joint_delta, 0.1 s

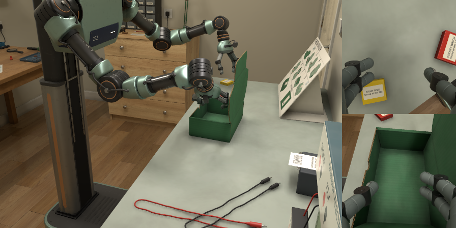R joints 39 1 72 48 -103 8, 610 -79 118, 3 71 -70, 99 6 10, 60, tips 0 -39 145, 12 38 147, -12 38 147. L joints 25 40 85 54 -96 56, 568 424 97, 27 -25 -93, -57 -82 5, 73, tips 0 46 145, 12 -44 147, -12 -45 146. Torso joints 732. Base. Camera 872 -1244 601, -31 86 -41, 94 34 0

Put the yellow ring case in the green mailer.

R500500500499500500501t500499500i500500501m500500500 L447571492524573557501t500500500i500500500m500500500 B500500500
